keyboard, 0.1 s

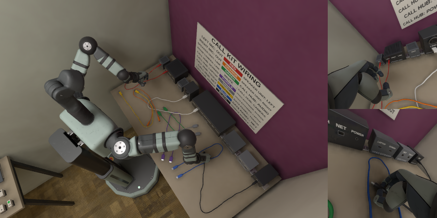R 137 1413 310, 5 95 32, 99 0 -14, 1, tips 15 28 89, 16 47 91, 6 37 60, -8 34 53. L -224 1207 760, 19 98 -7, -37 0 -93, 10, tips 14 -23 91, 15 -55 92, 6 -37 62, -9 -34 55. Base. Camera 1411, -8 91 42, 100 9 0

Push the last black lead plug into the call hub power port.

R> x1 middle 0 0 -1 ring 0 0 -1
